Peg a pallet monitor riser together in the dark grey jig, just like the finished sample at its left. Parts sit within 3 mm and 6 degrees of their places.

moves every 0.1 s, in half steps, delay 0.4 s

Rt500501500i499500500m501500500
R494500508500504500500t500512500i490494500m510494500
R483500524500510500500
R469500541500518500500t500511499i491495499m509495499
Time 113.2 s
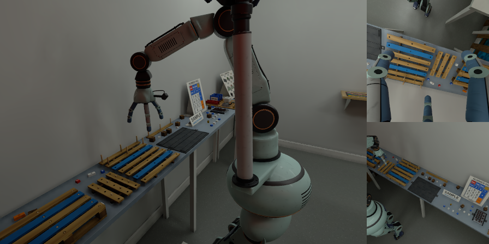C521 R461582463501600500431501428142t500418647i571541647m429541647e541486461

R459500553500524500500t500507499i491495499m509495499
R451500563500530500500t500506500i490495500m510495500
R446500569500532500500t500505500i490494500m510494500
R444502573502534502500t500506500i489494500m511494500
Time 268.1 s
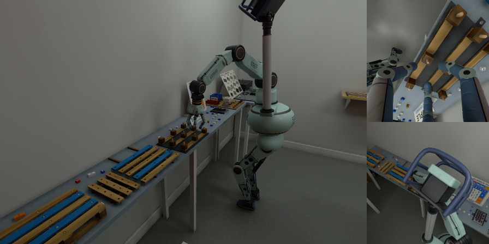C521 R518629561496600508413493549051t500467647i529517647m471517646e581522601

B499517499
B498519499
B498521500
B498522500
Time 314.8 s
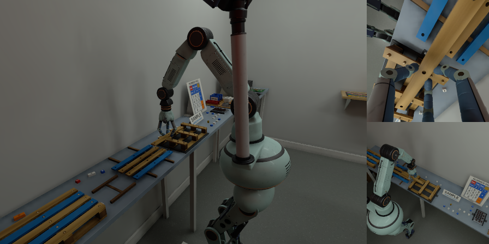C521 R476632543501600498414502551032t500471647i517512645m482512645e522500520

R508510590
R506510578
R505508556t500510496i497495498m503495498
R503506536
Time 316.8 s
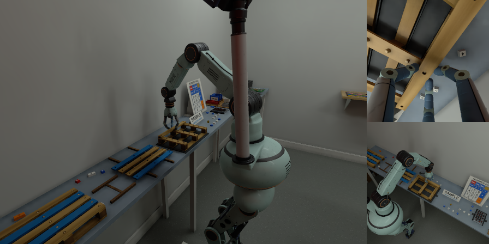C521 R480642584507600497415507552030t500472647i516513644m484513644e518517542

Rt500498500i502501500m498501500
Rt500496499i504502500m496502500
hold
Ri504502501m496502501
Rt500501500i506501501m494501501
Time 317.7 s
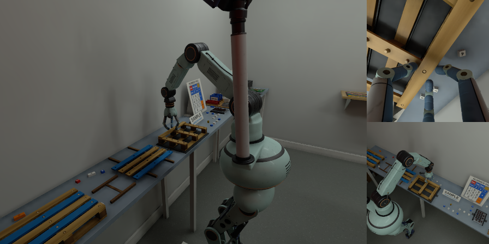C521 R480642584507600497415507552040t500467646i520515645m480515645e518517542

hold
R500490494t500498500i503501500m497501500
R498480486
R493472464
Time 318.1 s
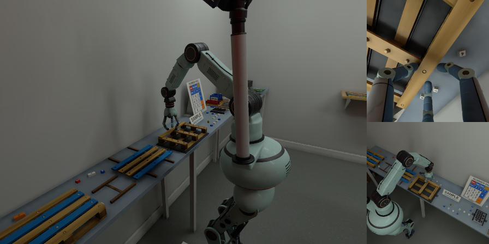C521 R480641584507600497415507552046t500468646i526515646m474516646e518517542

R485470436
R480474414500500502500
R478478403
R478480397500500502500
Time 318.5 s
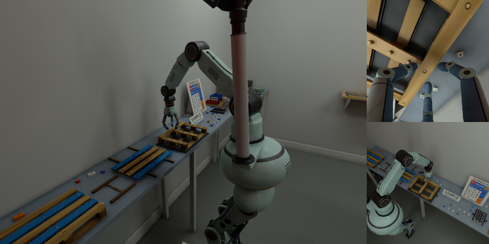C521 R479638582506600497415507552050t500467646i529516646m471516646e519515541

R478486397
R478492397500500502500
R478496395
R478500397498500502500
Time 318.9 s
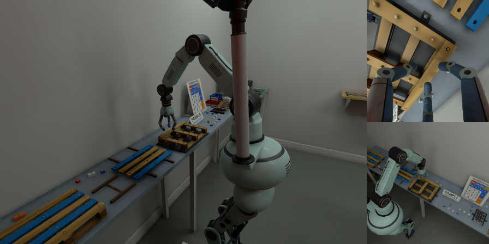C521 R475633563505600498415506552051t500466646i529516646m471517646e520507531

R478504397498498502500
R478510399500498502500
R476514397500500504500
R478522399
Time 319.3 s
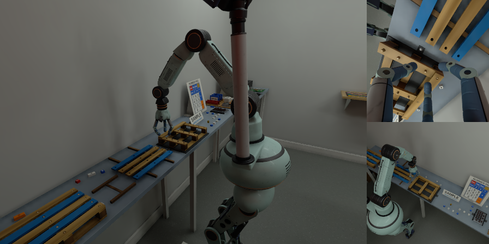C521 R470631540504600499415504552051t500466646i529516646m471517646e519502519

R478530401
R480534410500500502500
R482534416
R485530434498500504500
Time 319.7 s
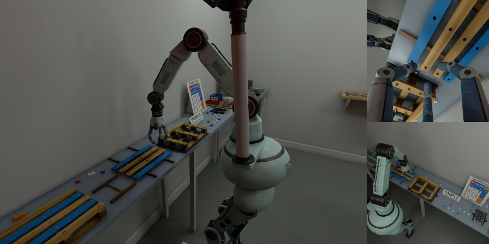C521 R466633520502600500414502551051t500466646i529516646m471517646e516501509

R489524452
R495514474
R498506490
R500500498
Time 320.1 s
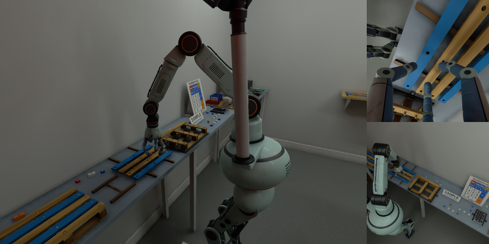C521 R461641498501600501414501552051t500466646i529516646m471517646e509505500

hold
hold
R500518500
R500538500500498500500
R498540500
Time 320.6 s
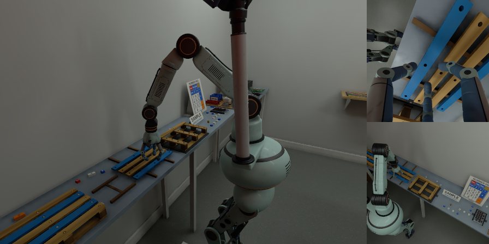C521 R460643493500600500414500552051t500466646i529516646m471517646e507507496

R500534500
R500520500
hold
R500500500
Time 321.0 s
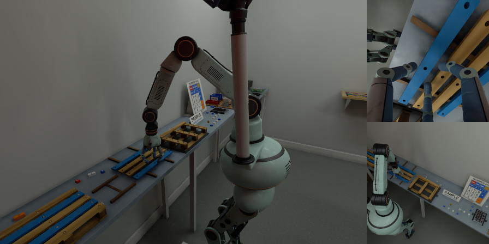C521 R460647493500600500414500551051t500466646i529516646m471517646e504509497

Rt500505500i496498500m505498500
Rt500501500i499500500m502499500
Rt500504499i494497499m506497499
Rt500504500i497498500m504498500
Ri497498501
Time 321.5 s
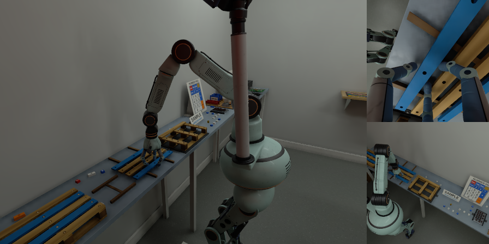C521 R460652493500600500414500551051t500466646i529516646m471517646e501513497

Rt500498501i497498501m503498501
Ri496498500m498500500
Rt500502499i498499499m501499499
Rt500507498i495497498m505496498
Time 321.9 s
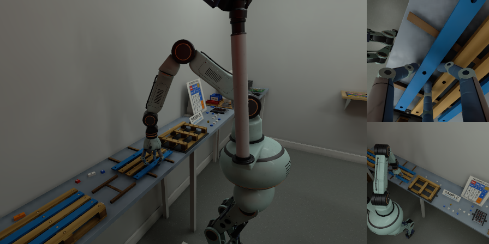C521 R460652493500600500414500551042t500470646i525515646m475514646e502513497

Rt500511497i492495496m510494496
Rt500510497i491494496m510493496
Rt500510497i492493496
Rt500511497i496493498m503494499
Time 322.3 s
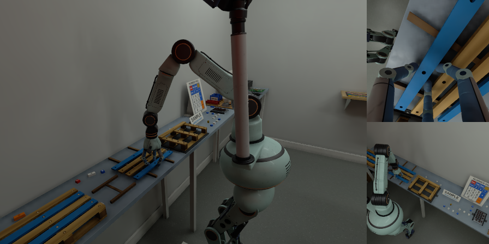C521 R460652493500600500414500551041t500469647i522514647m476514646e502513497

Rt500510497i499494499m501494499
Ri501494499m500494499
R500498502
R504484508
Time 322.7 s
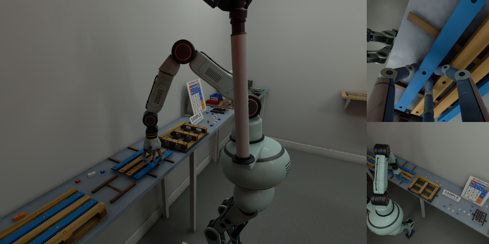C521 R460652493500600500414500551031t500471646i516513644m484512644e502513497

R508466520i497495498m504495498
R513452540
R521446560500500498500
R526446577
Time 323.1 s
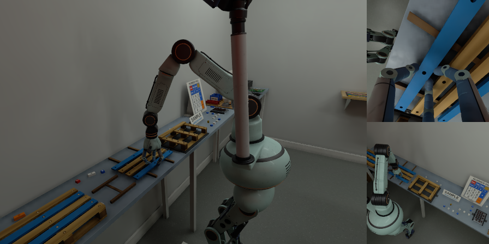C521 R460652493500600500414500551031t500471647i516512644m484512644e502512497

R530450587
R530460593500502498500
R532472593
R532484595500500498500m502494498
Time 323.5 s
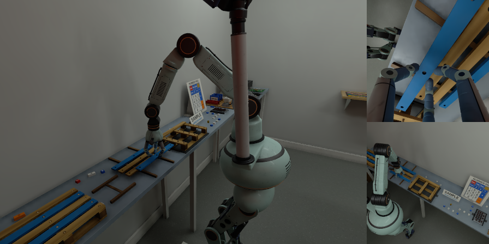C521 R463642501500600499414500551030t500471647i516513644m485513644e509505501

R532490599
R534496599
R534500601502500496500
R534504599
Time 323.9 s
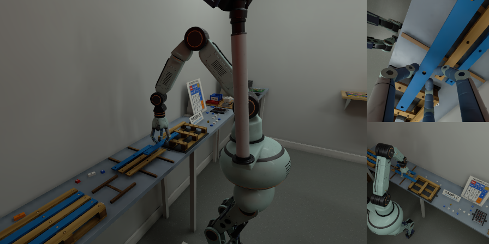C521 R468634518501600499414501551030t500471647i516513644m485513644e518499510

R532506601500500498500
R532508599
R532510597
R530510589
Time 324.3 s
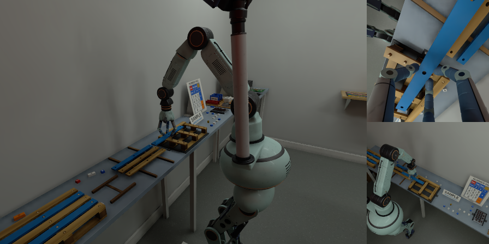C521 R477632543502600498414503551030t500471647i516513644m485513644e522500519

R526510577502500498500
R519508558m502493498
R513508538
R508504520
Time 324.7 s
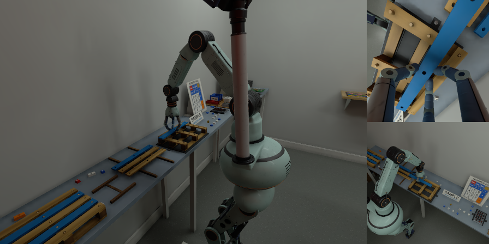C521 R484634564502600497414504551030t500471647i516513644m485513644e524503530

hold
hold
hold
R498508500498502496500
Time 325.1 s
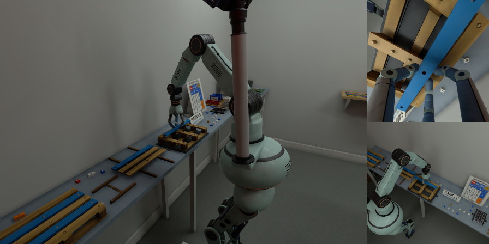C521 R488636578503600497414504551030t500471647i516513644m484513644e525507538

R498516500496502492500
R498518500
R500516502498500498500
R500514500
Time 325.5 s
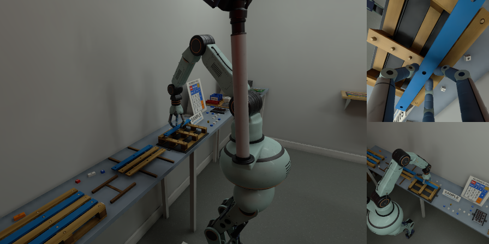C521 R489636579503600498414504551030t500471647i516513644m484512644e525507538

R500512500
R500508500m503495498
hold
hold
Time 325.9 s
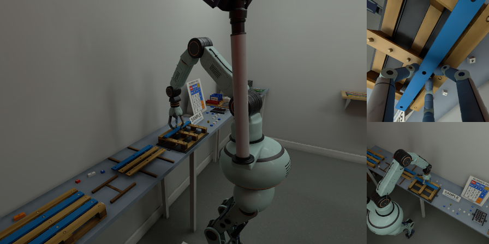C521 R489640579507600496415508552030t500471647i516513644m484512644e523511540

Rt500505498i499498499m501497499
Rt500499500i499500500m500499500
Rt500498500i502501500m498501500
Rt500497500i504502500m496502500
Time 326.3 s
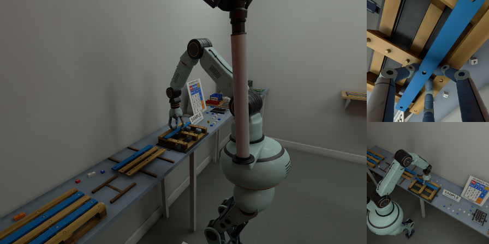C521 R489641579507600496415508552030t500471647i516512644m485512644e522512540

hold
hold
Rt500501500i503502501m497502501
Rt500501500m497502502
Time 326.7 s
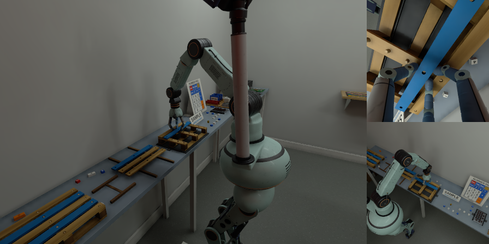C521 R489641579507600496415508552031t500469647i516512644m484512644e522512540

Ri503503502
Rm496503502
Ri503503502
R498500500i504503502
R496492496t500498500i510505503m489506503
R494480490i513506503m486506503
R485474472i513506503m486506503
R471472445502500502500i507502501m493502501
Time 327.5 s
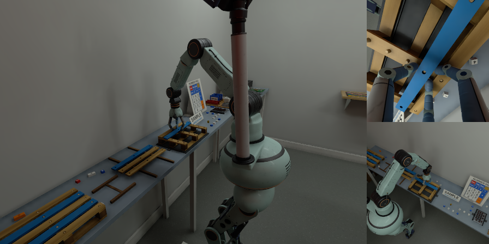C521 R489641579507600496415508552035t500468647i518513644m482513644e522511540

R464474425i500499500m500499500
R458476413500500502500i497497499m503497499
R456480411500500502500
R456486411500500502500m502499500
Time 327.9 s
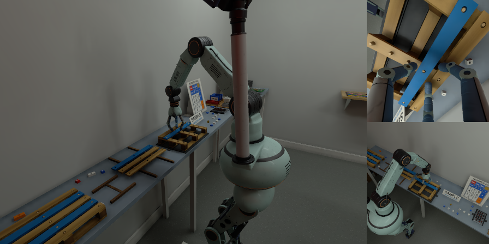C521 R487637575507600496415508552054t500466647i530519647m470519647e523509537

R456490411500500502500
R454494409500500504500m501500500
R456500409
R456506409500500502500
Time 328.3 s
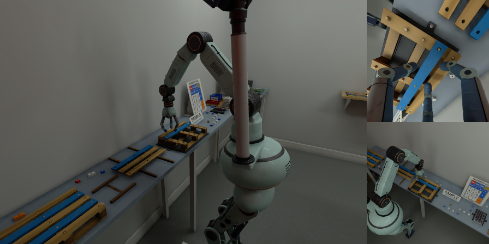C521 R478632558506600497415506552053t500466647i530517646m470517647e521503527

R454512411500500502500
R454516411500498504500
R458522413
R458530413
